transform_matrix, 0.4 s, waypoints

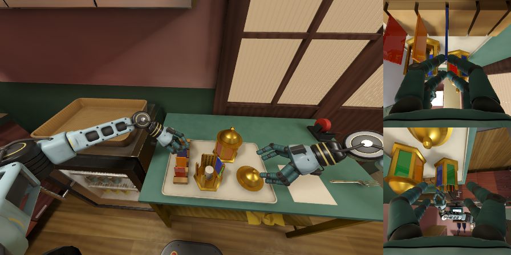R 375 -222 1016, 11 70 -71, -99 16 0, 69, tips 19 -43 131, 19 43 131, -19 43 131, -19 -43 131. L 489 73 939, 2 -72 -70, 100 3 0, 1, tips 19 7 131, 19 -10 131, -19 -7 131, -19 6 132. Base. Camera 135 6 1410, 72 6 -70, 8 -100 0
right matrix: -0.112 -0.987 0.115 0.375 -0.698 0.160 0.698 -0.222 -0.708 -0.001 -0.707 1.016; gripper: 0.069; thumb: 0.019 -0.043 0.131; index: 0.019 0.043 0.131; middle: -0.019 0.043 0.131; ring: -0.019 -0.043 0.131
left matrix: -0.022 1.000 0.022 0.489 0.695 0.031 -0.718 0.073 -0.719 0.000 -0.695 0.939; gripper: 0.001; thumb: 0.019 0.007 0.131; index: 0.019 -0.010 0.131; middle: -0.019 -0.007 0.131; ring: -0.019 0.006 0.132
base: 0.000 0.000 0.000

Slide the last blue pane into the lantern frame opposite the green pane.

right matrix: -0.112 -0.987 0.114 0.375 -0.698 0.160 0.698 -0.222 -0.708 -0.001 -0.707 1.016; gripper: 0.070; index: 0.019 0.044 0.131
left matrix: -0.022 1.000 0.022 0.489 0.695 0.031 -0.719 0.072 -0.719 -0.001 -0.695 0.966; gripper: 0.000; thumb: 0.019 -0.003 0.126; index: 0.019 0.006 0.123; middle: -0.019 0.009 0.122; ring: -0.019 -0.010 0.123
